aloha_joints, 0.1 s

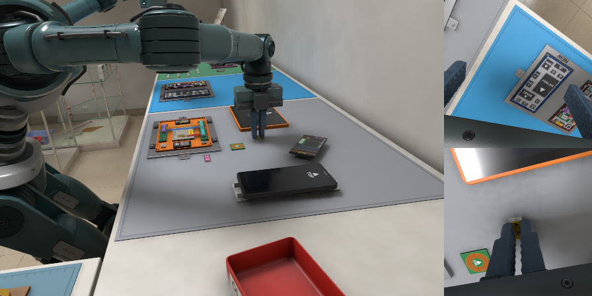R joints 93 52 -103 87 -87 80 -35, 509 -307 868, -1 1 -100, 94 -35 -1, 8. L joints 110 34 -83 104 -69 103 -106, 402 111 1078, 0 0 -100, 0 100 0, 110. Torso joints 345. Base. Camera 98 -934 1179, 40 82 -42, 89 -46 -6
[1.914, 0.591, -1.451, 1.819, -1.210, 1.793, -1.854, 1.00, 1.626, 0.908, -1.790, 1.526, -1.518, 1.397, -0.606, 0.07, 0.345, 0.000, 0.000, 0.000]

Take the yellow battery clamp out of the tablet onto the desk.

[1.914, 0.591, -1.451, 1.819, -1.210, 1.793, -1.854, 1.00, 1.620, 0.907, -1.792, 1.524, -1.522, 1.389, -0.606, 0.00, 0.345, 0.000, 0.000, 0.000]
